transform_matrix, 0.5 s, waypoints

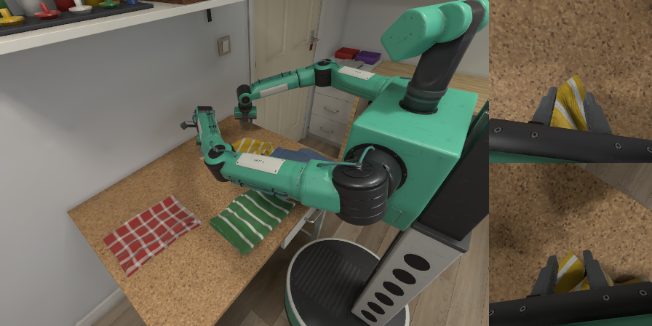R 753 -160 854, 13 -16 -98, -78 -62 0, 37. L 807 111 831, 15 12 -98, 61 -79 -1, 39. Base. Camera 24 658 1555, 51 -55 -66, -76 -65 -4
right matrix: 0.609 -0.782 0.130 0.753 -0.766 -0.623 -0.161 -0.160 0.207 -0.001 -0.978 0.854; gripper: 0.037
left matrix: 0.780 0.607 0.152 0.807 0.594 -0.795 0.124 0.111 0.196 -0.006 -0.981 0.831; gripper: 0.039
base: 0.000 0.000 0.000

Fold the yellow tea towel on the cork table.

right matrix: 0.609 -0.783 0.128 0.750 -0.766 -0.623 -0.161 -0.154 0.205 0.000 -0.979 0.823; gripper: 0.008
left matrix: 0.780 0.607 0.152 0.807 0.595 -0.794 0.124 0.112 0.196 -0.006 -0.981 0.831
